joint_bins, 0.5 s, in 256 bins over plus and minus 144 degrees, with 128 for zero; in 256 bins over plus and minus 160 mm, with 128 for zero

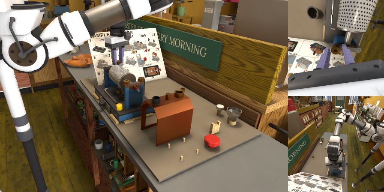R joints 1 111 -97 111 -72 76 159, 513 378 173, 0 0 -100, -80 -61 0, 34. Torso joints 664. Base. Camera 395 -602 494, 22 86 -46, 97 -24 2

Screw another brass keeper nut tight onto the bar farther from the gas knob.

128 125 131 128 126 132 91 78 128 128 128 128
